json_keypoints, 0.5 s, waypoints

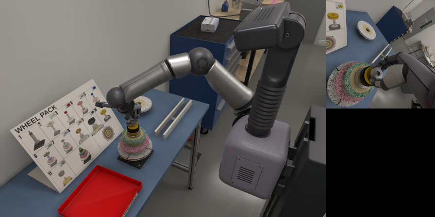R 511 -31 201, 0 0 -100, 8 -100 0, 24, tips 13 21 104, 20 58 105, 5 58 105, -9 34 55. Base. Camera 49 566 806, 38 -71 -59, -88 -47 0
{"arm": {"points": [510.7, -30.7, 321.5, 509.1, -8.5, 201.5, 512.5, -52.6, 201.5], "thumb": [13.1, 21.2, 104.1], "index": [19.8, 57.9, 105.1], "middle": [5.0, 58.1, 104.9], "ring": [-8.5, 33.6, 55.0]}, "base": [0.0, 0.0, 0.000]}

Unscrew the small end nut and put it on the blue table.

{"arm": {"points": [511.4, -31.9, 322.1, 499.1, -24.6, 202.1, 523.1, -39.0, 202.0], "thumb": [13.3, 39.6, 99.0], "index": [18.7, 49.6, 103.0], "middle": [4.9, 48.5, 102.5], "ring": [-8.5, 33.6, 50.5]}, "base": [0.5, 0.6, 0.000]}
